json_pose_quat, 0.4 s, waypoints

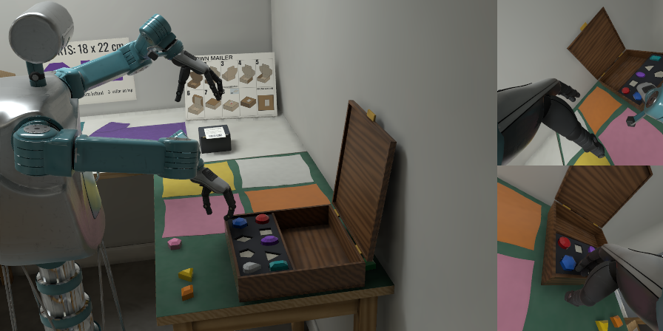R 466 -54 106, 0 0 -100, 75 -66 0, 46, tips 15 17 125, 21 77 126, 4 77 125. L 460 119 395, 0 0 -100, -97 24 0, 96, tips 15 12 123, 21 -106 124, 4 -106 125. Base. Camera 233 -1500 899, 20 89 -41, 97 -24 -5
{"right": {"position": [0.466, -0.054, 0.106], "rotation": [0.000, 0.911, 0.412, 0.002], "gripper": 0.046, "thumb": [0.015, 0.017, 0.125], "index": [0.021, 0.077, 0.126], "middle": [0.004, 0.077, 0.125]}, "left": {"position": [0.460, 0.119, 0.395], "rotation": [0.000, -0.615, 0.789, -0.002], "gripper": 0.096, "thumb": [0.015, 0.012, 0.123], "index": [0.021, -0.106, 0.124], "middle": [0.004, -0.106, 0.125]}, "base": [0.000, 0.000, 0.000]}

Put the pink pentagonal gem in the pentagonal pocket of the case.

{"right": {"position": [0.403, -0.040, 0.101], "rotation": [-0.001, 0.802, 0.597, -0.001], "thumb": [0.015, 0.016, 0.125]}}
